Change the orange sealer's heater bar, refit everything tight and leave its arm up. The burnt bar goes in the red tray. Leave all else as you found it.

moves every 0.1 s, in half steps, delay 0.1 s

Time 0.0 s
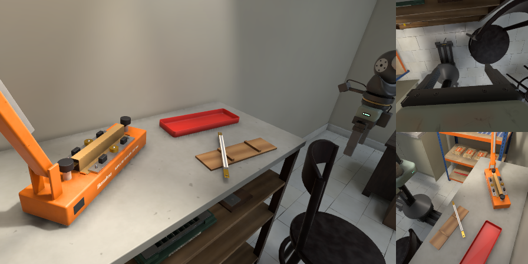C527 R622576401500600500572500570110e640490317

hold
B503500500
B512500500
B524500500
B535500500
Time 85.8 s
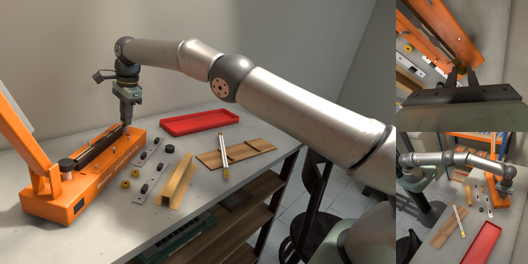C527 R452594437496600502435496576022e522532376

R499500498506388498500
R499500498506396498500
R499500498503436498500
R499500498500486500510
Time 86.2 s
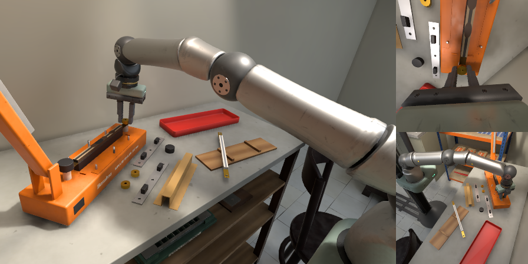C527 R451594437496600503400496497022e522531376

R501500497497544502506
R502500499497592502500
R500500500497610502500
R498500501495612503500
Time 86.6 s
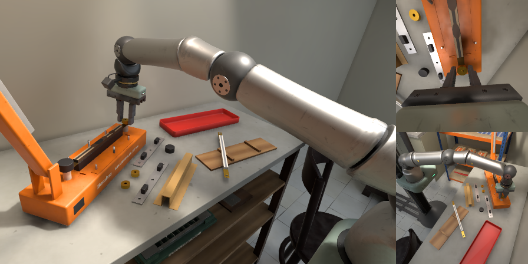C527 R452594436496600503404495529028e522530375

R501500502495612503500
R501500502495612503500
R500500500495612503500
R500500500495610503500
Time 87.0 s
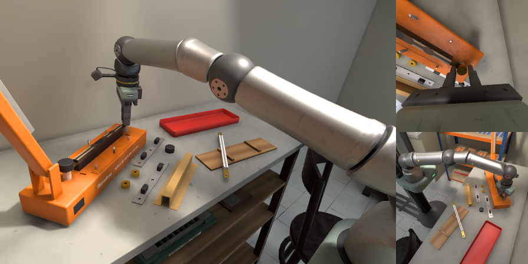C527 R451594437496600503470496595028e522531375

R500500500497610502500
R500500500497612502500
R499502498496612505500
R500502500496612505500
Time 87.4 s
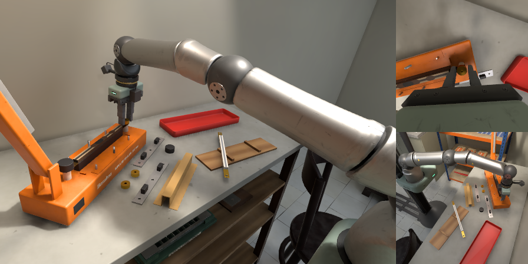C527 R451594437496600503543498590028e521532374

R500498500495612503500
R500500500495612503500e494510495
R500500500495612503500
R499500498495612503500
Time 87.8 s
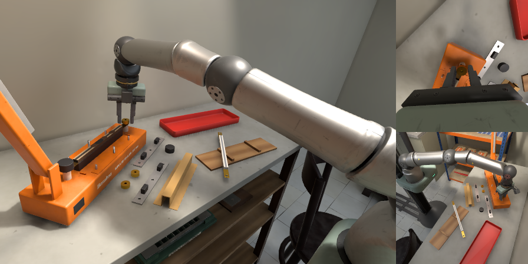C527 R451594436496600504599503516028e520532373

R501502502495612503500
R500502500495610503500
R500500500495612503500
R501500502496612505500
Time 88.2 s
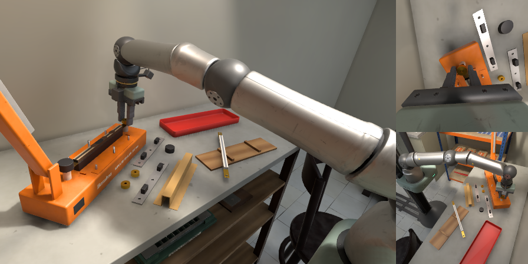C527 R451594436496600503576505436028e520534373

R500500500498612504500
R499498498495612503500
R500500500495612503500
R500500500495602503500
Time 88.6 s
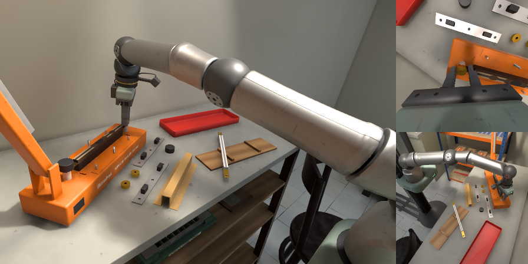C527 R451594436496600503500503400028e519533372

R500500500498564501500
R500500500500522500500
hold
hold
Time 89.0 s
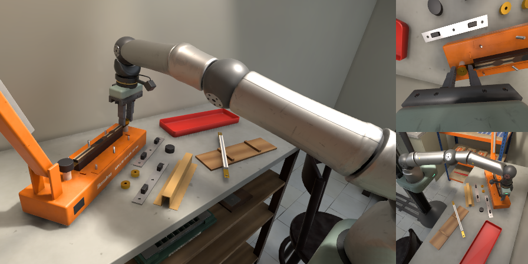C527 R451594436496600503462501408028e519534372

R499500503502452499472
R500500500503404498500
R500500500505388497500e498498497
R500500500505388497500
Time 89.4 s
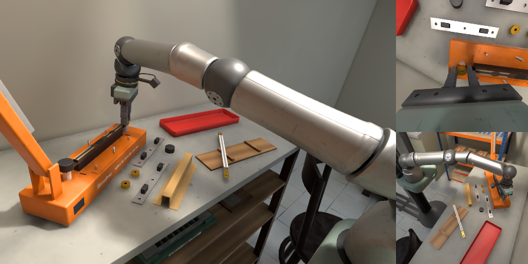C527 R451594436496600503508503400024e519533372

R500500500507388496500
R500500500507390496500
R500500500506388498500
R500500500506388498500
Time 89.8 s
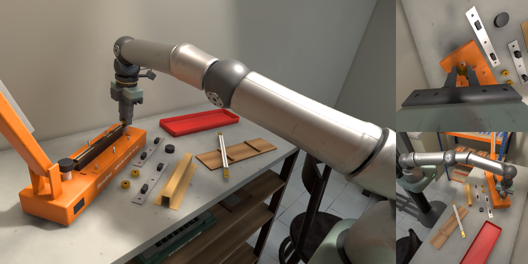C527 R451594436497600503580504441024e520534373

R500500500506388498500
R500500500505388497500
R500500500505388497500
R500500500505388497500
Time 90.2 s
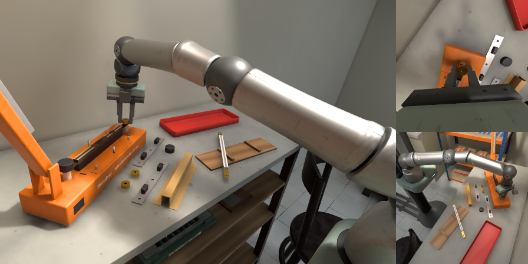C527 R451594436496600503597503523024e520533373

R500500500505388497500
R500500500505390497500
R500500500505390497500e498500497
R500500500507388496500
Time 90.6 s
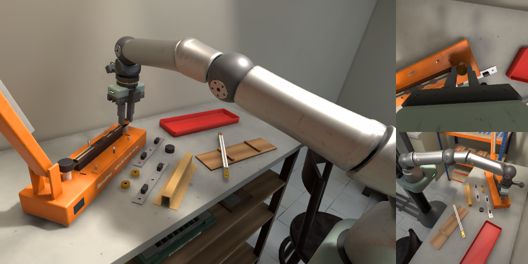C527 R451594436495600503556500583023e521531374

R500500500508388494500
R500500500507388496500
R500500500507388496500
R500500500508388497500
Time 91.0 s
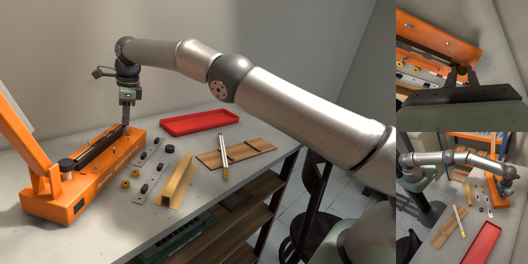C527 R451594436495600502463497593024e521532375

R500500500508388497500
R500500500508388497500
R500500500506388498500
R500500500505396497500
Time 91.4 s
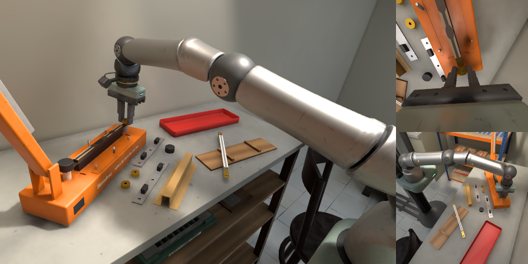C527 R451594437496600503410495542024e522531376

R500500500503436498500
R500500500500486500510
R500500500498544501505
R500500500498590504500
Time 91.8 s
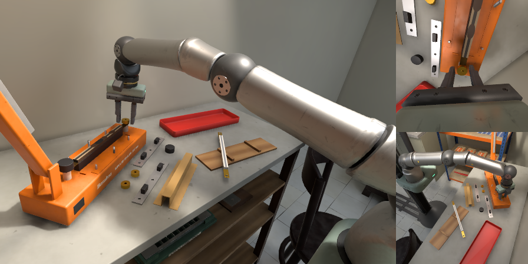C527 R451594437496600503400496501031e523531376

R499500498496610505500
R500498500495612503500
R500500500495612503500
R500502500495612503500
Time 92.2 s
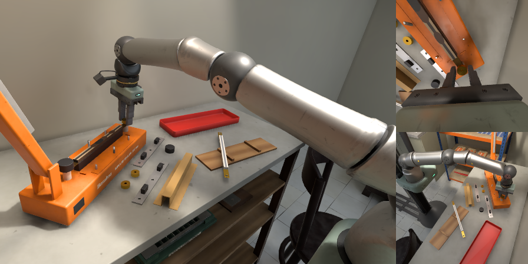C527 R451594437496600503433495574029e522531375

R500500500495612503500
R501502502495612503500
R500500500495612503500e492506491
R499498498495612503500
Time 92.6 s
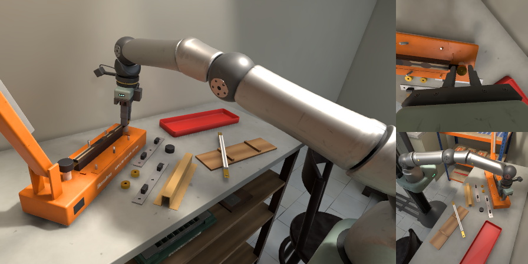C527 R452594437496600503513497599029e522531375

R499500498495610503500
R501500502495610503500
R500500500495612503500
R500502500495612503500
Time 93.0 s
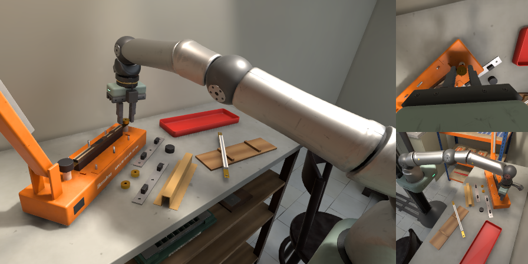C527 R451594437496600503583502556029e520532373

R500500500495612503500
R500502500495612503500
R500500500497612502500
R500500500497612502500
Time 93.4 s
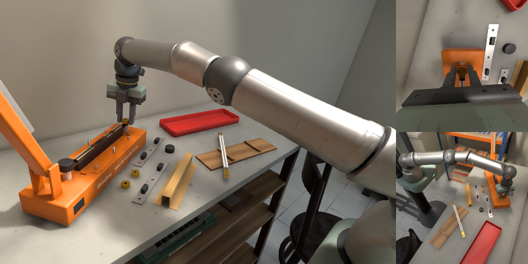C527 R451594436496600503596505473029e520533373

R500500500495612503500
R500500500496610505500
R500500500496610505500
R500500500495612503500
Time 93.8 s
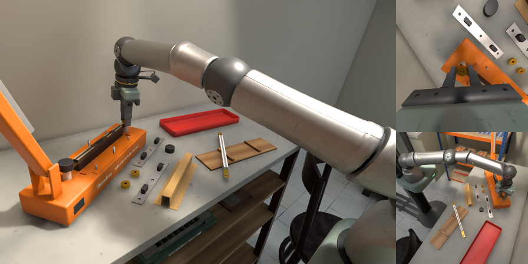C527 R452594437496600503552505414029e519533372

R501500502495612503500
R500500500495604503500
R499498498498564501500
R498502501500522500500
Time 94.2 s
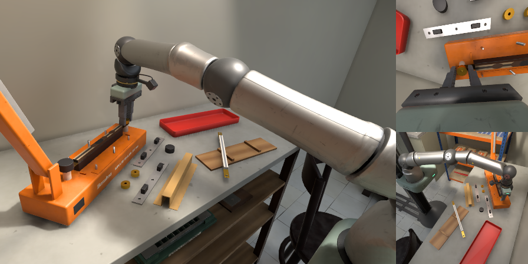C527 R452594436496600503471501404029e519533372

hold
R500500500
R500500500500490500471
R500500500502452499500e498502494
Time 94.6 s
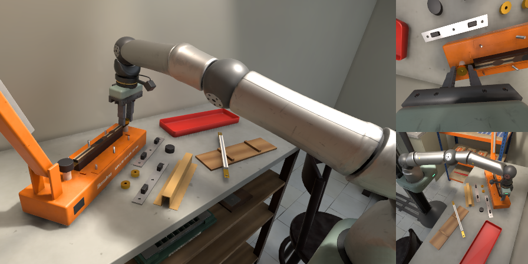C527 R451594436496600503463501407029e519534372

R500500500503410498500
R500500500505392497500
R500500500505388497500
R500500500507388496500
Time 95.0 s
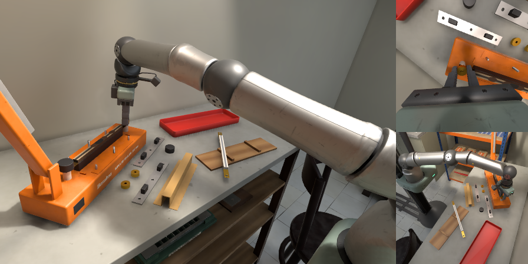C527 R451594436496600502528503404022e519534372

R500500500508388497500
R500500500506388498500
R500500500506388498500
R500500500505388497500
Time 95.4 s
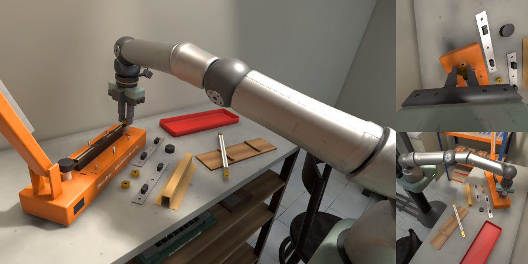C527 R451594436496600502591505460022e520534373

R500500500505388497500
R500500500505388497500
R500500500505388497500
R500500500505390497500
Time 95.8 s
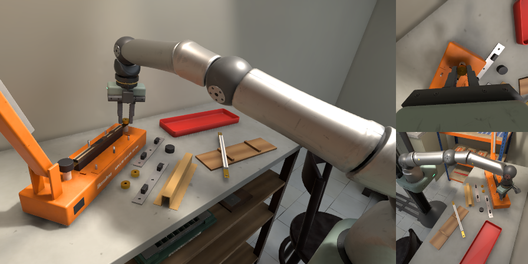C527 R451594436496600503590502543022e520533374

R500500500505388497500
R500498500505388497500
R500498500507388496500e498498497
R500498500507388496500
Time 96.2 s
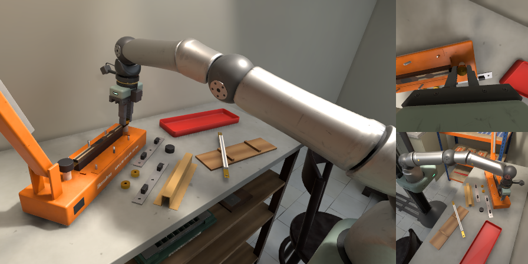C527 R451594436495600502527499596022e521532375

R500498500508388497500
R500498500508388497500
R500498500508388497500
R500498500508388497500
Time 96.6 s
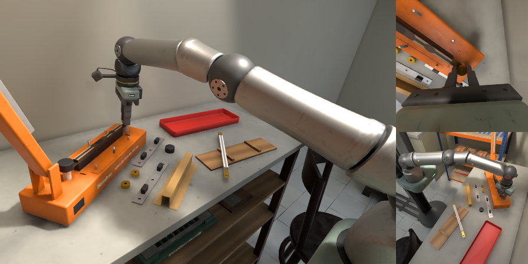C527 R451594437496600502453496588022e522532375

R500498500508388497500
R500498500508388497500
R500498500506396498500
R500498500503436498500
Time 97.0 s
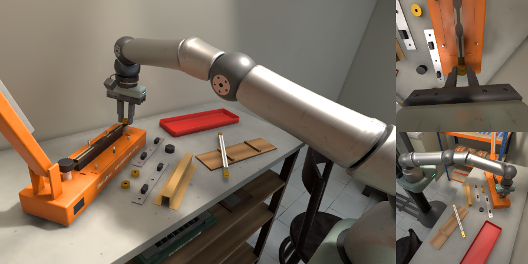C527 R451594437496600503401496512022e523531376

R500498500500486500510
R500498500498544501506
R500500500497590502500
R500502500495610503500
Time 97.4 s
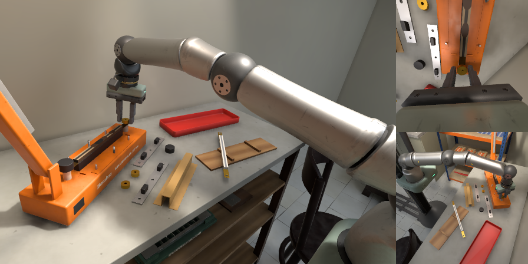C527 R451593437496600503402496518028e523531376

R500502500496612505500
R500500500497612502500e493500486
R499500498495612503500
R500502500495612503500
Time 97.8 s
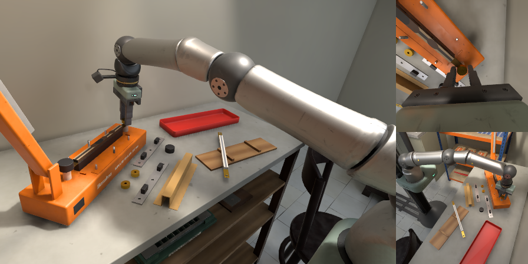C527 R451594437496600504450495587028e522531375

R503498501495612503500
R500500500495610503500
R500500500495610503500
R500502500495612503500
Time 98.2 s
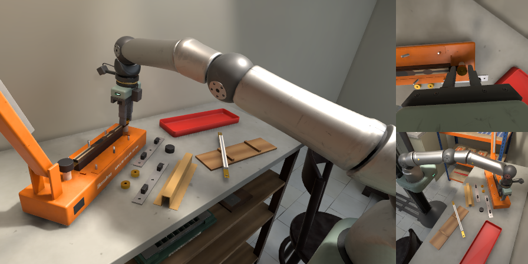C527 R451594437496600503533498594028e521531374

R500500500495612503500
R500500500495612503500
R500500500495612503500
R499500498495612503500
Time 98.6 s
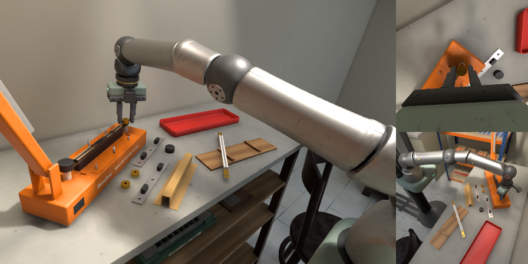C527 R452594437496600503593503536028e520532373

R500500500497612502500
R500502500497612502500
R500502500495610503500
R500500500496610505500e494504495
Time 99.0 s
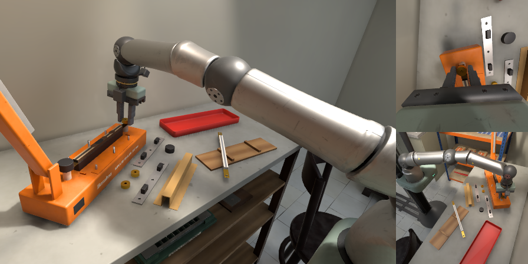C527 R451594436496600503588505453028e520533373

R501498502496612505500
R499498498495612503500
R500500500495612503500
R498502501495612503500
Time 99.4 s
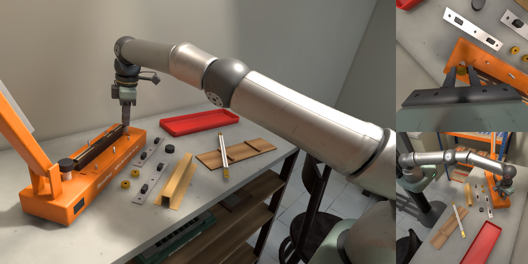C527 R452594436496600503522504402028e519534372

R497500499496604505500
R501500502498564501500
R500500500500522500500
hold
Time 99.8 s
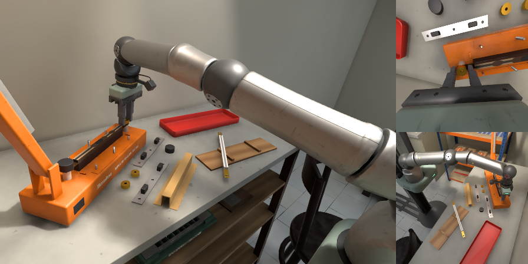C527 R451594436496600503462501407028e519534372

hold
R500500500502452499472
R500500500503404498500
R500498500505388497500
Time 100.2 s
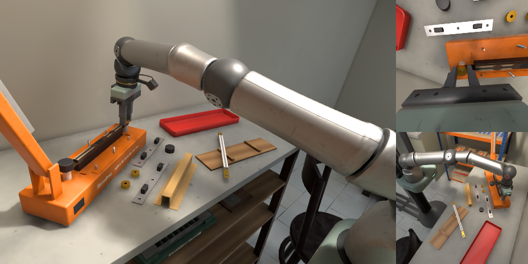C527 R451594436496600503486502401024e519534372

R500498500507388496500
R500498500507388496500
R500498500507388496500e498500497
R500498500506388498500
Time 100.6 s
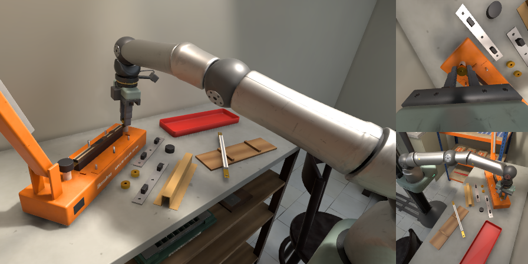C527 R451594436496600502566504425024e520534373

R500498500506388498500
R500498500506390498500
R500498500505388497500
R500498500505388497500
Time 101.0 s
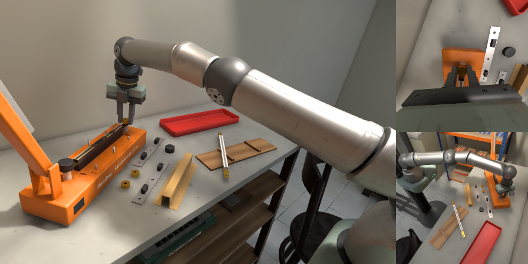C527 R451594436496600503600504501024e520533373

R500498500505388497500
R500498500505388497500
R500498500505388497500
R500498500505388497500
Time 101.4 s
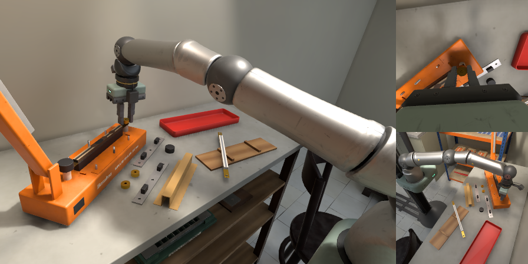C527 R451594436496600503564501577024e521532374

R500498500507388496500
R500498500507388496500
R500498500507388496500
R500500500505388497500e499496496
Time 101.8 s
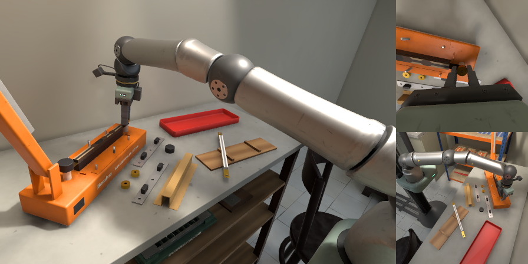C527 R451594436496600503484496599023e522532375

R500498500505388497500
R500498500505390497500
R501498502503390498500
R500498500505388497500
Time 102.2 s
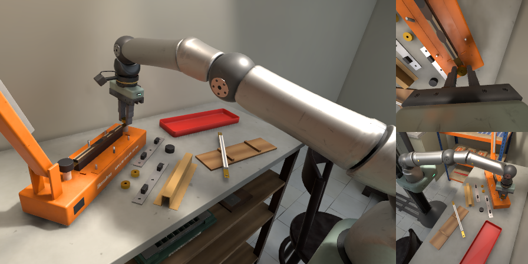C527 R451593436496600503421495561023e522531375

R500496500505396497500
R500498500503436498500
R500500500500478500500
R500500500
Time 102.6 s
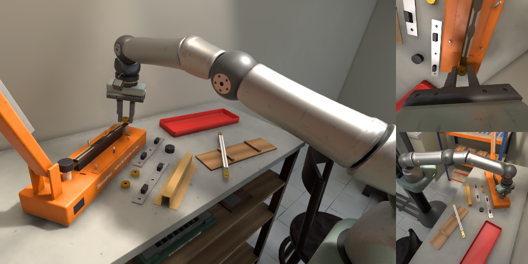C527 R451593436496600503400496494023e523530376

hold
hold
hold
R500484500
R503472501
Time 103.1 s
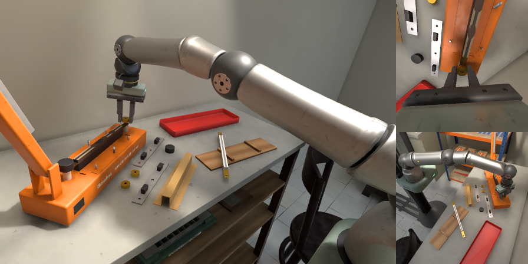C527 R451593436496600503400496494023e523530376

R516476502500508500500
R535492505499518498500
R560510510499526498500
R580528518497534499500e523432487
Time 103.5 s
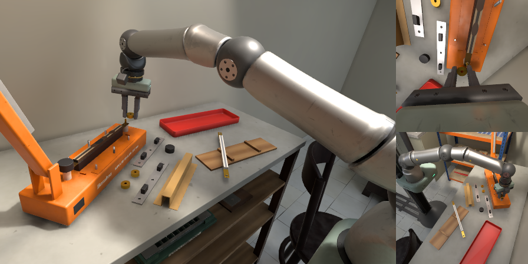C527 R455589437496600503400496500023e524523375

R591538523497536499500
R592542525498536497500
R592544525498536497500
R590544526496536498500
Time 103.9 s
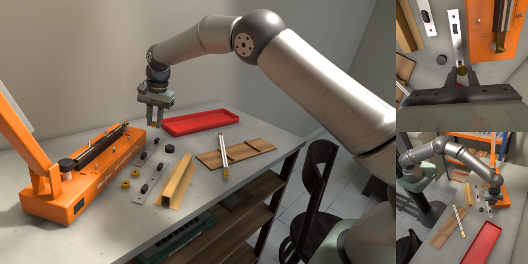C527 R477598442498600502405497530023e530510373

R587546525497536499500
R581548523499534498500
R558546514498526497500
R534540508499518498500
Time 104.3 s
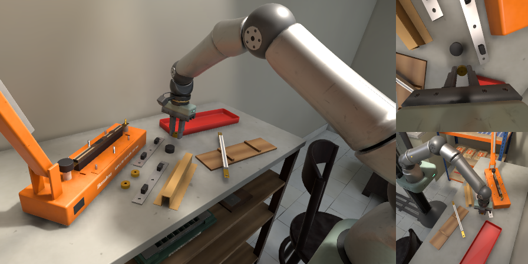C527 R494607447499600501415499552023e535507377

R515536504502510499500
R504530502e488518503
R500518500
R500506500500500500510
